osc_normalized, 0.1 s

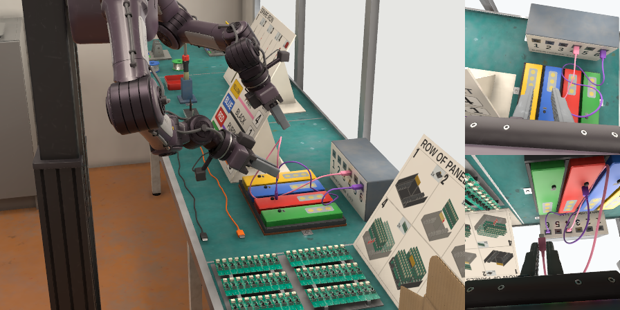R 384 -163 162, 84 11 -53, -13 99 0, 11. L 436 28 204, 49 9 -87, 18 -98 0, 28. Base. Camera 146 -1762 917, 8 91 -41, 100 -10 -1

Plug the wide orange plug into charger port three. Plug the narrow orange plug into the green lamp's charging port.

[-0.014, 0.144, 0.008, 0.012, -0.008, 0.001, 1.00, -0.101, 0.103, 0.022, -0.007, 0.015, 0.027, 0.49, 0.000, 0.000, 0.000]
